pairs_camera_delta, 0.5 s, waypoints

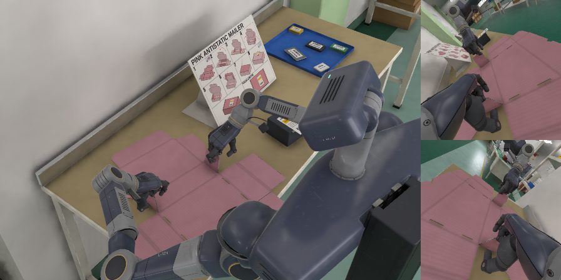R 36 67 1619, -8 75 66, -82 33 -48, 30, tips 16 16 107, 16 77 107, 6 44 75, -10 40 66, -21 39 60. L -176 193 1485, 6 67 74, -69 56 -45, 29, tips 16 -17 107, 16 -77 108, 6 -44 74, -10 -40 66, -22 -39 59. Base. Camera 1241, 1 -72 -69

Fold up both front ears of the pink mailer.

R: position x=+150 y=+85 z=-56 rotation rx=+0.0 ry=-0.3 rz=-0.7 grip=+1 thumb thumb_x=+0 thumb_y=+0 thumb_z=+0 index index_x=+0 index_y=+0 index_z=+0 middle middle_x=+0 middle_y=+0 middle_z=+0 little little_x=+0 little_y=+0 little_z=+0 | L: position x=+72 y=+131 z=-102 rotation rx=-0.1 ry=+0.4 rz=+0.6 grip=+1 thumb thumb_x=-1 thumb_y=+1 thumb_z=-1 index index_x=+0 index_y=+0 index_z=+0 middle middle_x=+0 middle_y=+0 middle_z=+0 ring ring_x=+0 ring_y=-1 ring_z=+0 little little_x=+0 little_y=+0 little_z=+0 | base forward=+0 left=+0 turn_left=+0.0
